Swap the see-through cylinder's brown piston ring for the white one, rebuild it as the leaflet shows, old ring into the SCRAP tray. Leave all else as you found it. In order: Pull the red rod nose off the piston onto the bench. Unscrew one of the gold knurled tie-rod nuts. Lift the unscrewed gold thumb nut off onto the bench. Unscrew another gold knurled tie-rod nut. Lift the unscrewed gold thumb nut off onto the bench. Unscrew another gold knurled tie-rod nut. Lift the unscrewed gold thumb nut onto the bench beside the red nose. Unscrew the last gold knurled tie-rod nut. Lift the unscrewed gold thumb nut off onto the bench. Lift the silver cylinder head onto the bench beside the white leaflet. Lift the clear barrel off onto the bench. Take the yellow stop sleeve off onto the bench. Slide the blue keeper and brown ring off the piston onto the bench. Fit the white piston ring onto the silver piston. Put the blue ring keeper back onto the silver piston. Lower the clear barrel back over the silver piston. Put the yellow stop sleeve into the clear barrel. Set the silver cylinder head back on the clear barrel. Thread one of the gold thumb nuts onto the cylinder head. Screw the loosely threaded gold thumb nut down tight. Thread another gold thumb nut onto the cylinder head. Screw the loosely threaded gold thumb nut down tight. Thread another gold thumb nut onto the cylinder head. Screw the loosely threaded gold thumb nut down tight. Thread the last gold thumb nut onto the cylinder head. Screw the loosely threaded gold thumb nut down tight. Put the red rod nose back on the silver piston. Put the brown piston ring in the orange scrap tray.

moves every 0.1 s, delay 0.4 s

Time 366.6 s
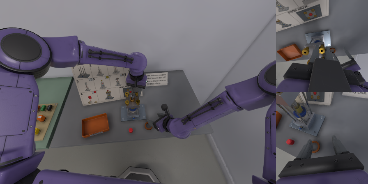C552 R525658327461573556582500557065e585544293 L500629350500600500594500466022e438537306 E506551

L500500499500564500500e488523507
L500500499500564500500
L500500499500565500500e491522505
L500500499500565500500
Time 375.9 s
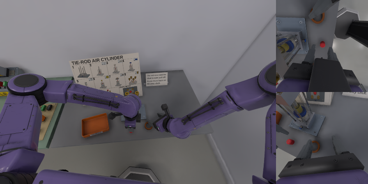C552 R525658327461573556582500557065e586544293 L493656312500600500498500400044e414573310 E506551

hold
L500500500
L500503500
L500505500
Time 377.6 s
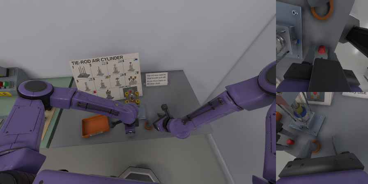C552 R525658327461573556582500557065e586544293 L491669312500600500509500400044e415580310 E506551

L500500500500500499460
L500500500500500500475
hold
hold
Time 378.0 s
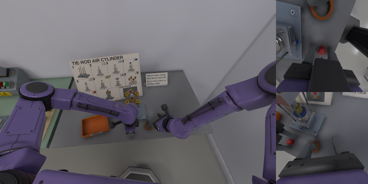C552 R525659327461573556582500557065e586544293 L491670312500600500509500400041e414581310 E506551

hold
L500486500
L500472500
L501459503e493478499
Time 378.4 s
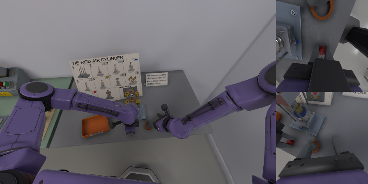C552 R525658327461573556582500557065e586544293 L491670312500600500509500400023e414581310 E506551

Re499500500 L503453504e495475499
L504447506e495473498
L505444507
L505444509
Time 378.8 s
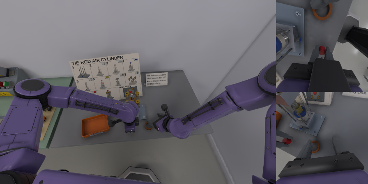C552 R525659327461573556582500557065e586544293 L491663312500600500509500400023e414578310 E506551

L505444511e500468496
L504447518e500474496
L503451527e503479497
L502460538500500500500e505485499
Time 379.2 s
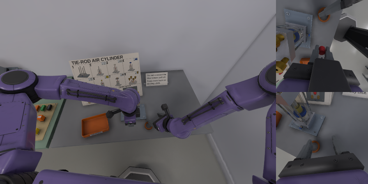C552 R525658327461573556582500557065e585544293 L493643314500600500509500400023e412567309 E506551

L501468545e508490501
L499476547e510496503
L498483544
L499495532
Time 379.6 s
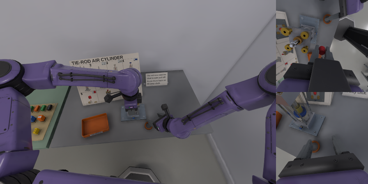C552 R525658327461573556582500557065e585544293 L494624322500600500509500400023e412557308 E506551

L499506519
L500509508
hold
hold
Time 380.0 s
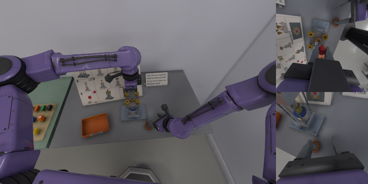C552 R525658327461573556582500557065e585544293 L494615339500600499509499400023e415555308 E506551

hold
L500504500
L500508500
L500510500
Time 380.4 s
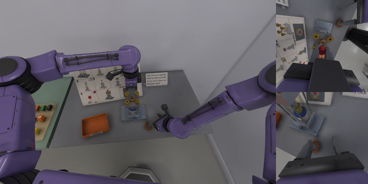C552 R525658327461573556582500557065e585544293 L494617342500600500509500400023e417556309 E506551

L501508500
L501507500
L500507500
L500508500
L500508500
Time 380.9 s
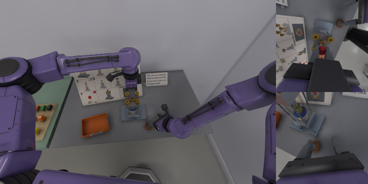C552 R525658327461573556582500557065e585544293 L494619342500600500509500400023e417557310 E506551

L500509500
hold
hold
hold
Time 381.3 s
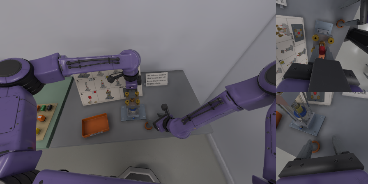C552 R525658327461573556582499557065e586544293 L494621343500600501509500400023e417558310 E506551

R492499496 L500504500e499506501
R484498491 L500501500499500500517
R478501487
R479505487 L500499500
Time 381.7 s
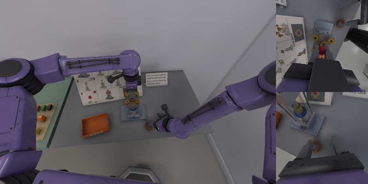C552 R525658327461573556582499557065e586544293 L494622343500600501509501400023e417558311 E506551

R486511491 L500487499
R494514496 L498476499
R499511499 L489472499
L477476498
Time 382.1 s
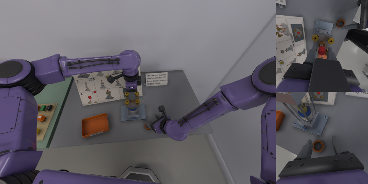C552 R520658324461573556582500557065e581544294 L494622342500600500509500400040e417559310 E506551

R500501500 L462480497e468495484
R499500500500499500500 L452484496500500500530e462500480
L448487495e459502476
L451488495e464502476
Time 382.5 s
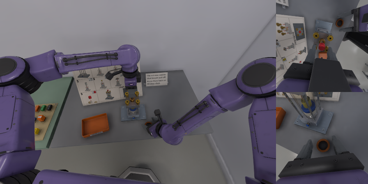C552 R516662322461573556582500557065e577549297 L493615342500600500509500400040e415555309 E506551

L460490496
L471493497
L483497498
hold
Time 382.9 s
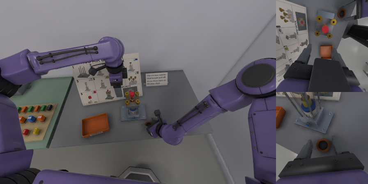C552 R517663321461573556582500558065e578549297 L477609341501600501509501400070e402554302 E506551

hold
hold
hold
hold
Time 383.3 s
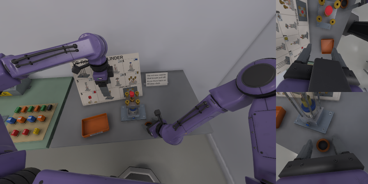C552 R517663322461573556582500558065e578549297 L465606340501600500509500400070e393555295 E506551

R500501499
R500504500
R500506500
R500507500
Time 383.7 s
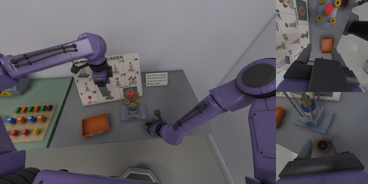C552 R517663322461573556582500558065e578549297 L464606340500600500509500400070e393554295 E506551

R500506499
R500506499499500500500
R501506500e497503502
R501506500
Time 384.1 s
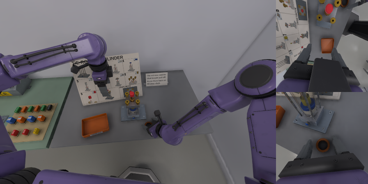C552 R517664322461573556582500558065e578550297 L464606340500600500509500400070e393554295 E506551

hold
L500500500
hold
R500499500500500500460
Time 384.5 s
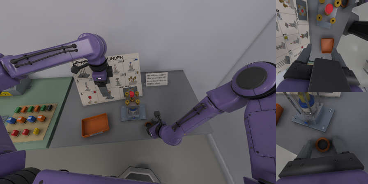C552 R517667321461573555582500558065e577552298 L464606340500600500509500400070e393555295 E506551

R500499500500500500460
R500500500500500500460
R500500500500500500490
R500500500500500500490
R500500500500500500490
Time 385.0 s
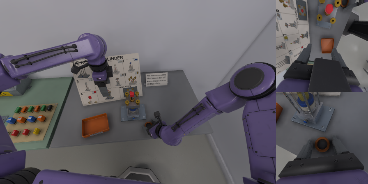C552 R517667321461573555582500558056e577553298 L464606340500600500509500400070e393555295 E506551

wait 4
R497487500
R491476500
R475474500
R458483499e465487499
R446490499500499500500e454495501
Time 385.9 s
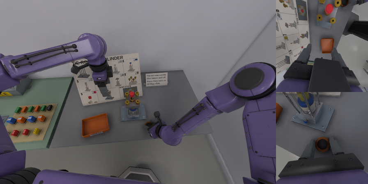C552 R517667321461573555582500558048e577553298 L464606340500600500509500400070e393555295 E506551

R441493500e452499500
R440494500e453500498
R441494500501499501500e457504497
R442494499e468512500
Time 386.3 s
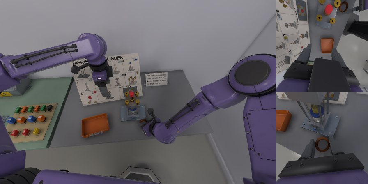C552 R506659322461573555582500558048e571546297 L464606340500600500509500400070e393554295 E506551

R441494499500498500500e480522504
R441494500e485529506
R441494500e486535506
R442494500500499501500e485540505
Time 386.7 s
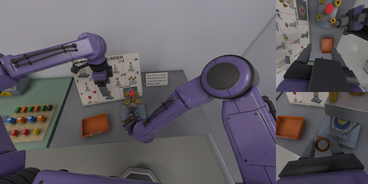C552 R484657322460573555581500559048e553546296 L464606340500600500509500400070e393554295 E506551

R442494500501499501500e482542502
R443495500e481544499
R448497500501499501500e479544495
R463506501e484539494
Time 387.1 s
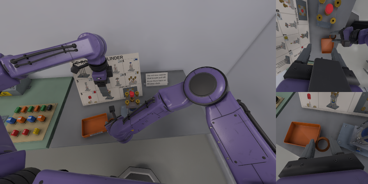C552 R461655322460574554580500560048e545555298 L464606340500600500509500400070e393554295 E506551

R478514501e490535494
R491512501e498523497
hold
hold
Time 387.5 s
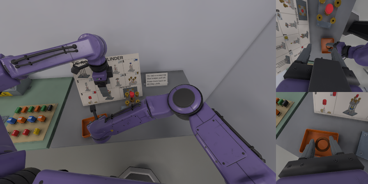C552 R440654322459573554579500561048e538572298 L464606340500600500509500400070e393554295 E506551

hold
hold
R501505500
R501510500e502512499
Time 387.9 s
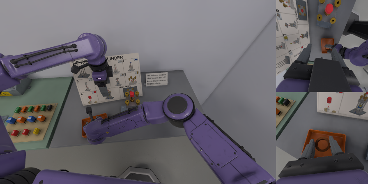C552 R436657322458573554579501561048e535581296 L464606340500600500509500400070e393554295 E506551

R501513499e501518498
R501513499e503517498
R500512500e502516497
R500512500e501516497
R500511500e502514497
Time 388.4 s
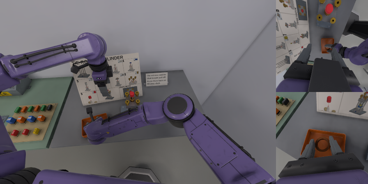C552 R437659322458573554579500561048e535582296 L464606340500600500509500400070e393554295 E506551

R501510500e503512498
R501506500e502507499
Re501505499
hold
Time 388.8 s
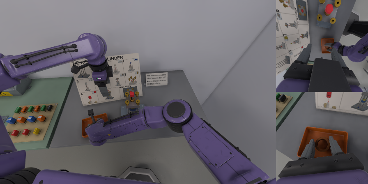C552 R436664322458573554579500561048e536589295 L464606340500600500509500400070e393555295 E506551

hold
hold
R500501500500499500511
hold
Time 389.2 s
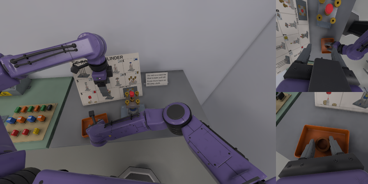C552 R437666322458573554579500561048e536592295 L464605340500600500509500400070e393554295 E506551

hold
hold
R500492499e502501501
R500480500e506497504
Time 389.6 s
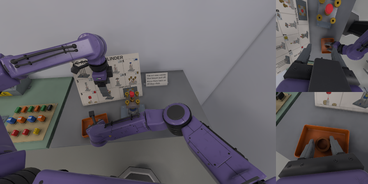C552 R437666322458573554579500561059e537593294 L464606340500600500509500400070e393555295 E506551

R500468500e507491506
R500461501
R500456500
R499451500
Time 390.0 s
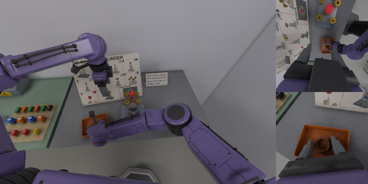C552 R437666322458573554579500562059e537593295 L464606340500600500509500400070e393555295 E506551

R499454500500501499511
R500462500
R500475500
R500487500
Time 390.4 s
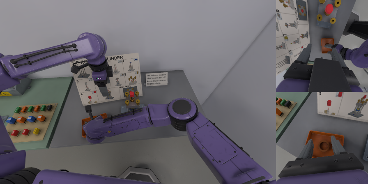C552 R437652322457573554579500562059e540587297 L464606340500600500509500400070e393554295 E506551

hold
hold
hold
hold
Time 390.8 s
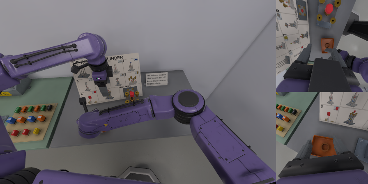C552 R437637322458573554579500561070e541578299 L464606340500600500509500400070e393554295 E506551

hold
hold
hold
hold
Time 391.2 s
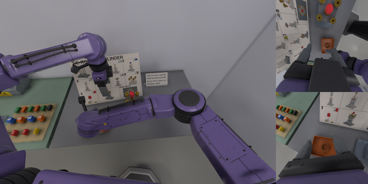C552 R436636322459573554579500561070e541578299 L464606340500600500509500400070e393554295 E506551

hold
hold
hold
hold
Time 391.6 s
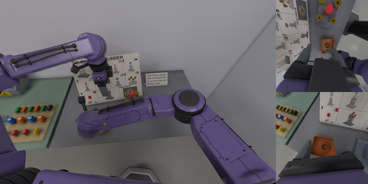C552 R436636322459573554579500561070e541578299 L464606340500600500509500400070e393554295 E506551

done
